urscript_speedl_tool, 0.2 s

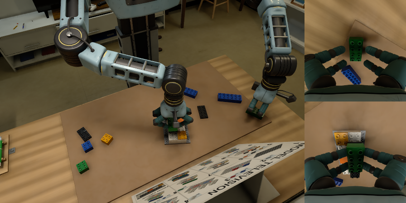R 42 612 418, -1 100 0, -100 -1 -5, 24, tips 19 -20 108, 19 21 109, -19 21 109, -19 -20 108. L 384 648 505, 0 100 0, -62 0 -79, 38, tips 19 27 111, 19 -27 112, -19 -27 112, -19 27 112. Base. Camera 682, -4 75 66, 100 5 0

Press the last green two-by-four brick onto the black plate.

speedl(in_tool([-0.003, -0.003, 0.009, -0.03, -0.01, -0.02]), a=5) # right
rq_move(233) # right
set_thumb([0.000, 0.000, 0.000]) # right
set_index([0.000, 0.000, 0.000]) # right
set_middle([0.000, 0.000, 0.000]) # right
set_ring([0.000, 0.000, 0.000]) # right
speedl(in_tool([0.001, 0.000, 0.026, 0.00, 0.00, 0.00]), a=5) # left
rq_move(167) # left
set_thumb([0.000, 0.000, 0.000]) # left
set_index([0.000, 0.000, 0.000]) # left
set_middle([0.000, 0.000, 0.000]) # left
set_ring([0.000, 0.000, 0.000]) # left
set_base([0.000, 0.000, 0.00])
